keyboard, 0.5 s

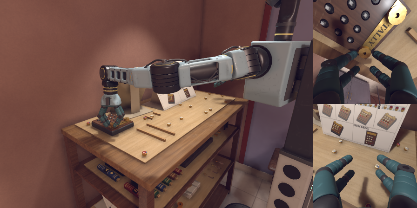R 391 268 1221, -76 61 24, 30 0 95, 48, tips 19 -32 131, 19 32 131, -19 32 131, -19 -31 131. L -199 348 746, -1 99 -14, 100 0 -7, 29, tips 19 23 131, 19 -23 132, -19 -19 130, -19 18 130. Base. Camera 418, 0 33 95, 100 0 0

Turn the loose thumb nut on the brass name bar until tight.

R> x1 L> d13 r3 w11 q60 x1 middle 0 -1 0 ring 0 1 1
